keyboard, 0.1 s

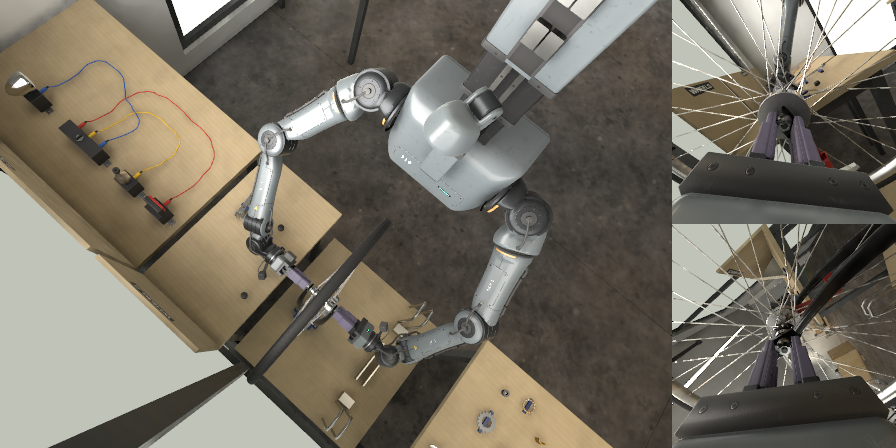R 52 1358 185, 76 0 -65, 27 91 32, 23. L 165 1358 89, -76 0 65, 43 75 50, 23. Base. Camera 1458, 11 95 28, 99 -11 0

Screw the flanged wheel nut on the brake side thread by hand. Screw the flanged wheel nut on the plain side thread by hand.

R> w1 k4 j4 z7 L> i5 l4 z7
